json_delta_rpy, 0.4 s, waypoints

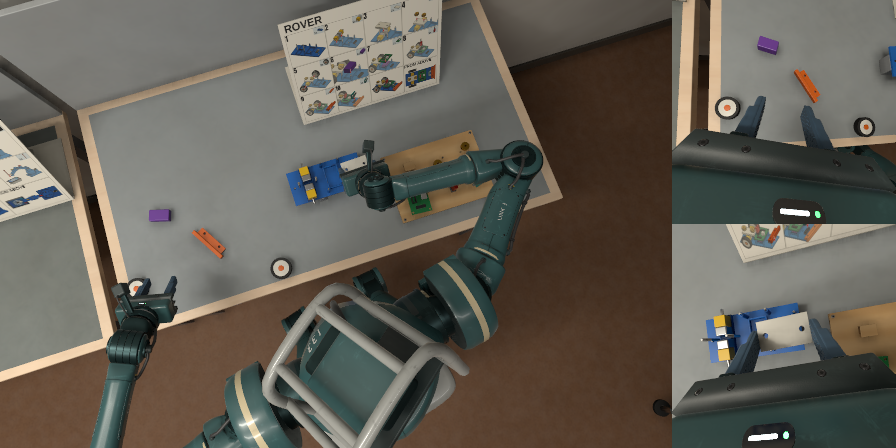R 433 -219 924, 55 -9 -83, -16 -99 0, 67. L 402 331 973, 56 -25 -79, -41 -91 0, 50. Base. Camera 167 -7 2008, 15 -9 -99, -49 -87 0

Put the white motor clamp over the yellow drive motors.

{"right": {"position": {"x": 33.3, "y": 110.6, "z": -1.0}, "rotation": {"roll": 0.0, "pitch": 0.3, "yaw": -1.4}, "grip": 0.52}, "left": {"position": {"x": 0.0, "y": 0.3, "z": 0.4}}, "base": {"forward": -0.3, "left": -0.1, "turn_left": 0.0}}
